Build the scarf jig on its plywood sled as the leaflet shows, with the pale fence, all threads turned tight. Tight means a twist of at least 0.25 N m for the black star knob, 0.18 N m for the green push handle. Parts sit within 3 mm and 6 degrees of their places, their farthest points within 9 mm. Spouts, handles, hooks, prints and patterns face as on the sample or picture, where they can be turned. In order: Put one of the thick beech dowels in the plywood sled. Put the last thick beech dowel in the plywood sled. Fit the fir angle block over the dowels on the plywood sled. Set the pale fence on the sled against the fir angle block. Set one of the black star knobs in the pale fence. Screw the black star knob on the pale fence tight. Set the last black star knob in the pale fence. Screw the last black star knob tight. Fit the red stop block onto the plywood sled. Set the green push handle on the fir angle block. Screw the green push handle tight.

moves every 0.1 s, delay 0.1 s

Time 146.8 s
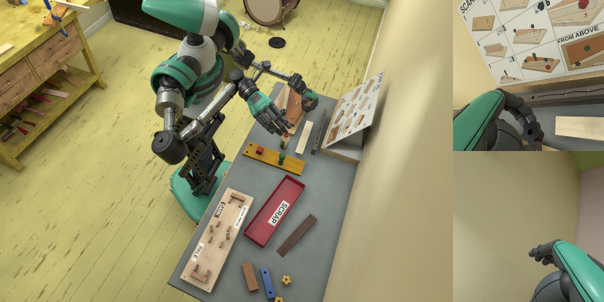C553 R555686420567557453500437422096t515488623i521606624m504606625r487607622l472604602e462709412 L619810560500600499403499477028t515475625i524432626m506432625r490458556l478459551e531771613

L489498531500481500500
L491499525500481501500
L492499521501481501500
L493499520501480501500
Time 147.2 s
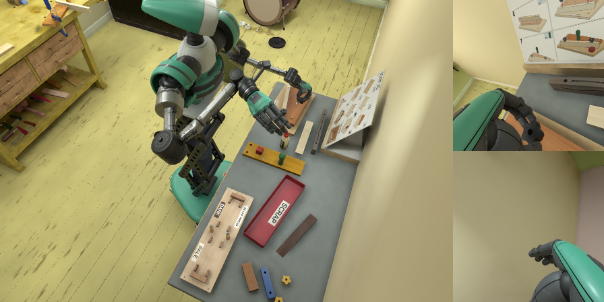C553 R555686420567557453500437422096t515488623i521606624m504606625r487607622l472604602e462709412 L614809575500600498413499451028t515475625i524432626m506432625r490458556l478459551e526771617

L493499520500480500500
L492499521500480500500
L492498521501480500500
L493498521501480500500
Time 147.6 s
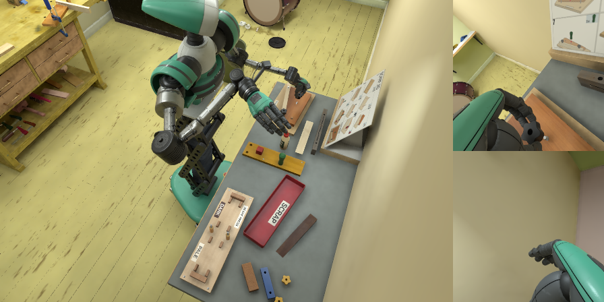C553 R555686419567557453500437422096t515488623i521606624m504606625r487607622l472604602e462709412 L611809584500600499430499428028t515475625i524432626m506432625r490458556l478459551e524773615

L493499520500480501500
L493499520500480501500e501501497
L493498521500480500500
L493498521501481500500
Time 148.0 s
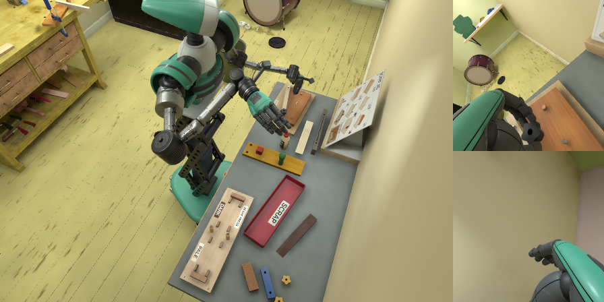C553 R555686419567557453500437422096t515488623i521606624m504606625r487607622l472604602e462709412 L607808592500600499454499411028t515475625i524432626m506432625r490458556l478459551e523774613

L493498521500480500500
L493498521500480500500
L493498520500480500500
L493498520501480500500e498509475
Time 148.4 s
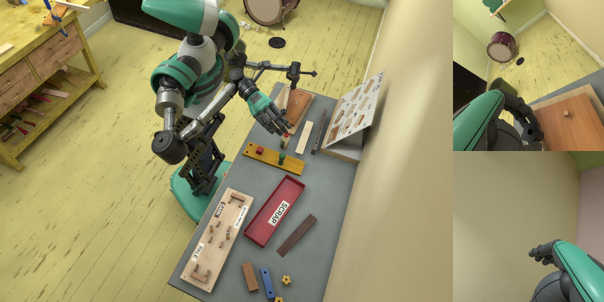C553 R555686420567557453500437422096t515488623i521606624m504606625r487607622l472604602e462709412 L605808601500600499482499402028t515475625i524432626m506432625r490458556l478459551e523775611

L494499521501480500500e496513458
L493502518500480501500e498510455
L494505514500481501500e503505464
L496511508501485500500e504502476
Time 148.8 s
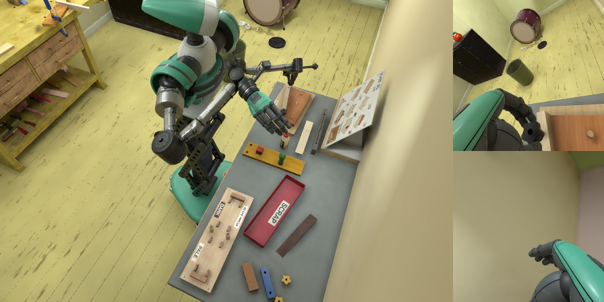C553 R555686420567557453500437422096t515488623i521606624m504606625r487607622l472604602e462709412 L602807610500600499511499401028t515475625i524432626m506432625r490458556l478459551e522778598

L499516503501489500500
L500511501501494500500
hold
hold
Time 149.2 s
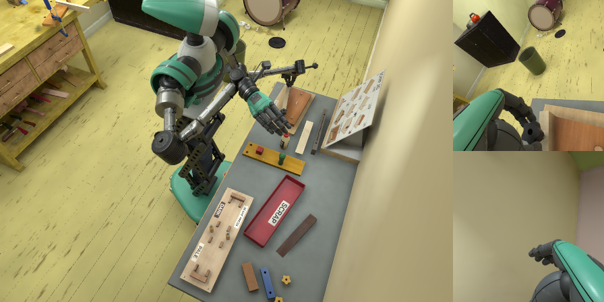C553 R555686420567557453500437422096t515488623i521606624m504606625r487607622l472604602e462709412 L601812612500600500528500404028t515475625i524432626m506432625r490458556l478459551e524779591

hold
L501501500
L501503501501500499500t502488497r500499499
L501503501
L500502500
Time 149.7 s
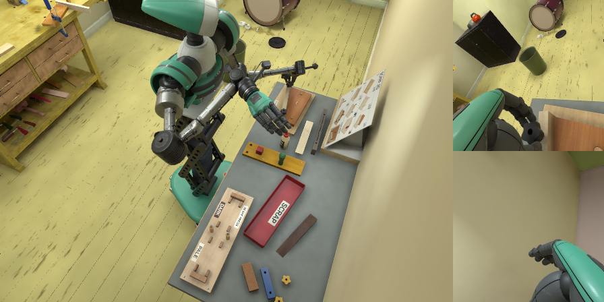C553 R555686419567557453500437422096t515488623i521606624m504606625r487607622l472604602e462709412 L601813612501600501528500404028t515475624i524432626m506432625r490457556l478459551e524779591

L500502500
L500503500
L500504500
L500503500
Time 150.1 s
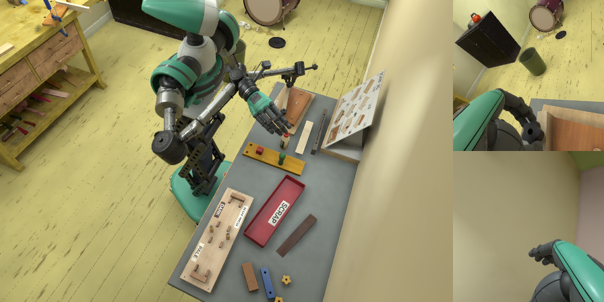C553 R555686420567557453500437422096t515488623i521606624m504606625r487607622l472604602e462709412 L601814612501600501528501404028t516475624i524432626m506432625r490457556l478459551e523779590

L500502500
hold
hold
L500499500499508500500t500489497i499506498
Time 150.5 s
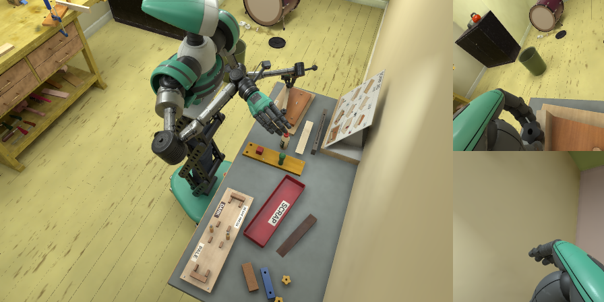C553 R555686420567557453500437422096t515488623i521606624m504606625r487607622l472604602e462709412 L601815612501600501528501404028t516475624i524432626m506432625r490457556l478459551e523779590

L500499500499518501500
L500499500499532501500
L500499500500544500500e466502534
L500499500500550500500
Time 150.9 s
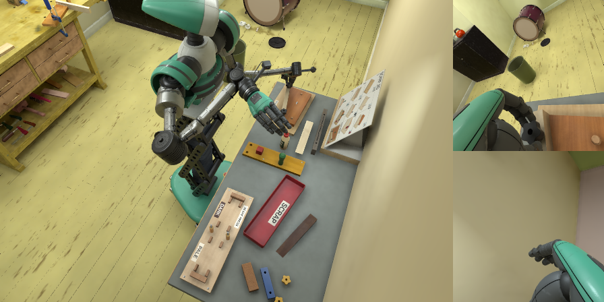C553 R555686420567557453500437422096t515488623i521606624m504606625r487607622l472604602e462709412 L601815612500600500503500400028t516475624i524432625m506432625r490457556l478459551e518780595

L500499500500551500500
L500499500499551500500e465487546
L500499500499551499500
L500499500499551499500
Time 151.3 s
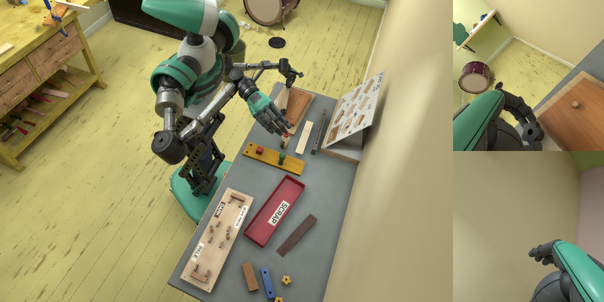C553 R555686420567557453500437422096t515488623i521606624m504606625r487607622l472604602e462709412 L601815612499600500436499423028t516475624i524432625m506432625r490457556l478459551e502778612

L499499500500551500500e484468552
L499499500500552500500
L500499500499552500500
L500499500498551500500
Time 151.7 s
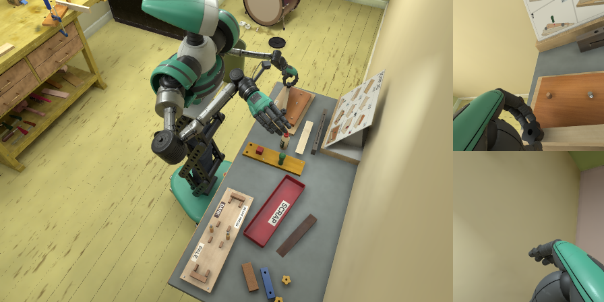C553 R555686420567557453500437422096t515488623i521606624m504606625r487607622l472604602e462709412 L601816612499600500402499478028t516475624i524432625m506432625r490457556l478459551e496765633

L500499501498550500500e524454538
L500499501499549500500
L501499501499549500500
L501499501499550500500e534493499
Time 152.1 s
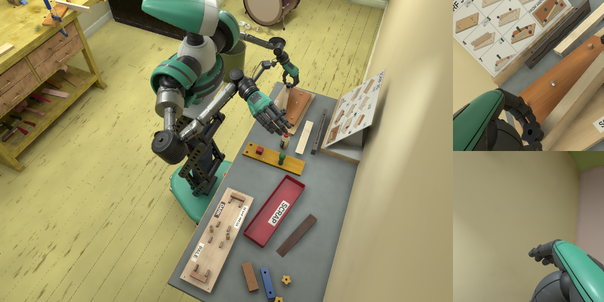C553 R555686420567557453500437422096t515488623i521606624m504606625r487607622l472604602e462709412 L600816612499600500418499557028t516475624i524432625m506432625r490457556l478459551e504747649

L501499501499551500500
L500499500500552500500t499489498
L501499500500552500500
L501499501500551500500
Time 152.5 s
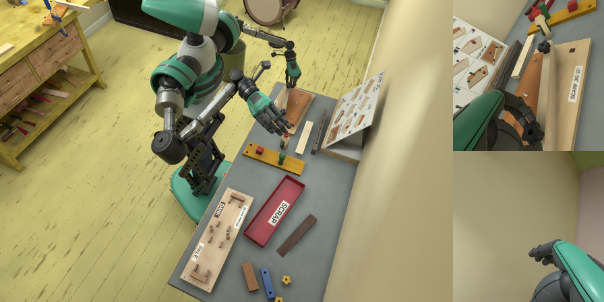C553 R555686420567557453500437422096t515488623i521606624m504606625r487607622l472604602e462709412 L600816612499600500477500597028t516475624i524433625m506432625r490457556l478459551e520744648

L501499501500550500500
L501499500500545500500
L501499500500538501500
L501499500501528501500
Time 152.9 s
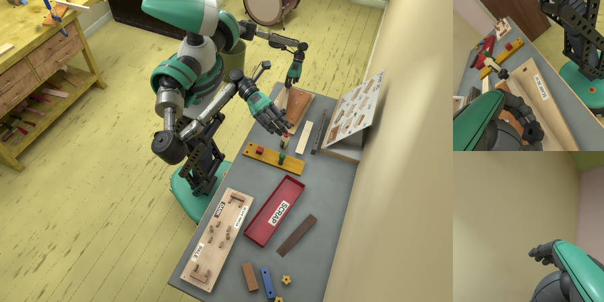C553 R555686419567557453500437422096t515488623i521606624m504606625r487607622l472604602e462709412 L600816612500600500546501589028t516475624i524432625m506432625r490457556l478459551e537745639

L500499500501517500500
L500499500501508500500
L500499500500503500500
hold
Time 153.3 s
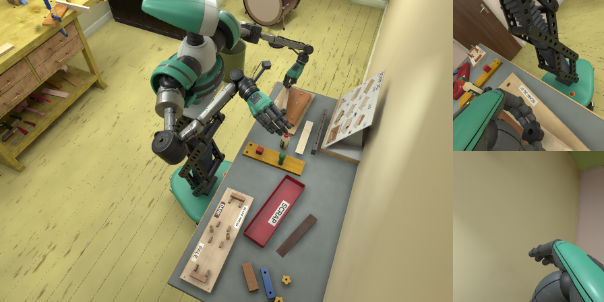C553 R555686420567557453500437422096t515488623i521606624m504606625r487607622l472604602e462709412 L600816612499600500569501572028t516475624i524432625m506432625r490457556l478459551e542746635

hold
L501499500501498500500t499491498i500505499m500505498
L501499499501496500500t499497499i500502499m500502499
L500499500500489500500t500501500i500499500m500499500
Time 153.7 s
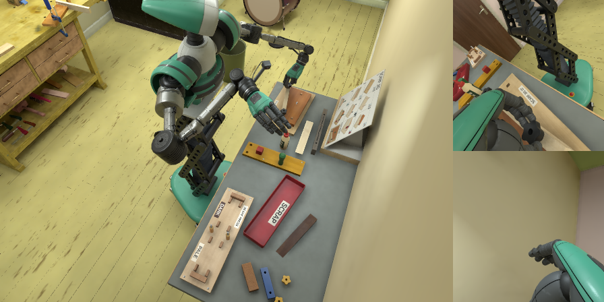C553 R555686420567557453500437422096t515488623i521606624m504606625r487607622l472604602e462709412 L601816612499600500569501573028t516475624i524432625m506432625r490457556l478459551e542746635

L500499500500481500500t500501500m500499500
L500499500500465500500t500502500i499498500m500498500
L500500500500452500500t500502500i499498500m500498500
L499500500500446499500t500505500i499495500m500495500r500501501l500500501
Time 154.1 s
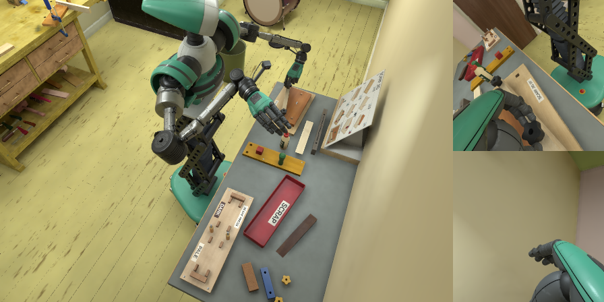C553 R555686420567557453500437422096t515488623i521606624m504606625r487607622l472604602e462709412 L601816612499600501545500589032t515477624i524430625m506430626r490457556l478459551e537745639

L499499500500445499500t500506500i500493500m500494500r500502504l500500503
L499499500499445500500t500504500i500495500l500501503
L500500501499446500500r500501507l501502505
L500501501500449499500r500501505l500501503e461501508
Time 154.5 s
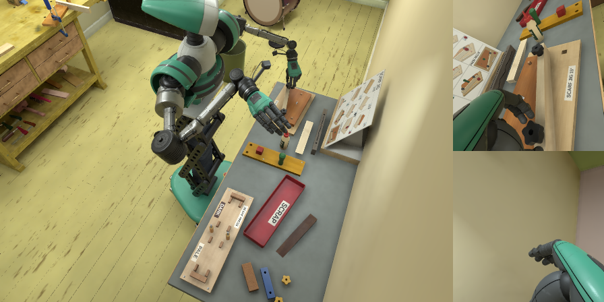C553 R555686420567557453500437422096t515488623i521606624m504606625r487607622l472604602e462709412 L600815612498600500477499597043t515482624i523424625m506424626r490459558l478459553e519743649

L499501500501453499500r500500504l500500503e467504503
L499500500501455500500l500500502
L499500499500455500500r500500502e473524487
L500500499500453499500
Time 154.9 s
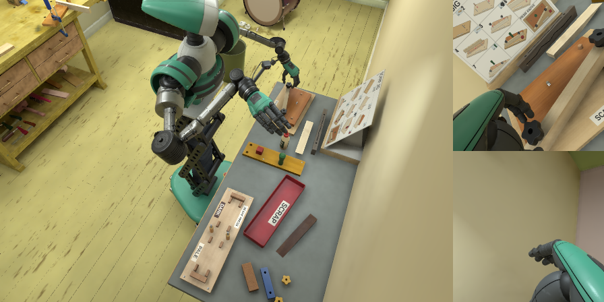C553 R555686420567557453500437422096t515488623i521606624m504606625r487607622l472604602e462709412 L600816613498600500419499558045t515483624i523423625m506423626r490459564l478460557e505744651

L500501499501450499500l501500501
L500500500501447500500
L500500499500445500500
L501500498501445500500l500501501
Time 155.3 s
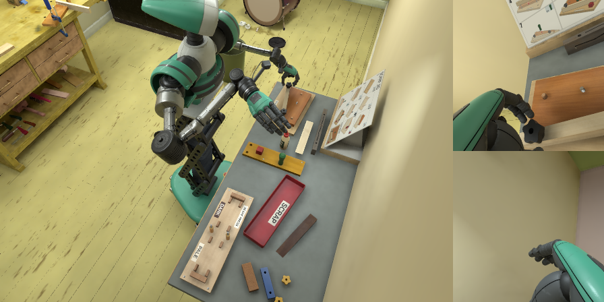C553 R555686420567557453500437422096t515488623i521606624m504606625r487607622l472604602e462709412 L600815613499600499401499484045t515483624i523423625m506423626r490460566l479460559e496762637

L501501498501445501500e524533448
L500501498501445501500
L500501498500445501500
L500501497500448501500
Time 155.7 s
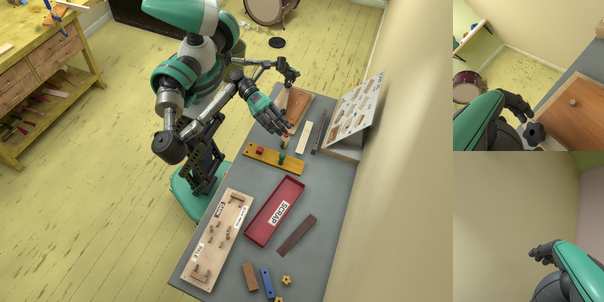C553 R555686419567557453500437422096t515488623i521606624m504606625r487607622l472604602e462709412 L601815613501600499442499418045t515483624i523423625m506423626r490460566l479461560e504776616

L500500496500455502500e538505462
L500500496501464502500
L500500497501476502500
L500499498500487501500
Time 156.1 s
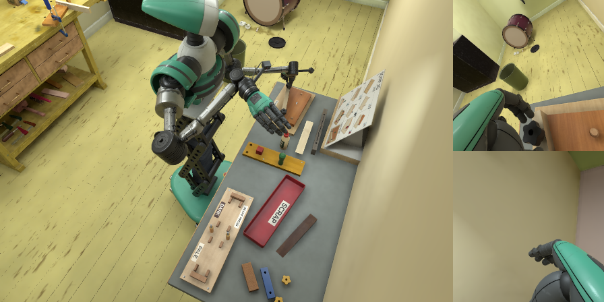C553 R555686419567557453500437422096t515488623i521606624m504606625r487607622l472604602e462709412 L601815612501600499504499400045t515483624i523423625m506423626r490460566l479461560e518779599

L500499499500494500500
L500499500500498500500
hold
hold
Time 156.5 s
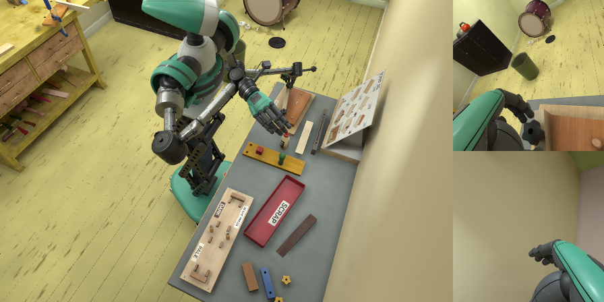C553 R555686420567557453500437422096t515488623i521606624m504606625r487607622l472604602e462709412 L601815612500600500517500401045t515483624i523423625m506423626r490460566l479461560e521779596

L500500500500501500500t500496500i500504500m500504500
L500500500500503500500t500490500i500509500m500510500
L500500500500507501500t500488500i500512500m500512500
L500500501500513500500t500492500i500508500m500508500
L500500501500529500500t500498499i500500499m500501498l500500499
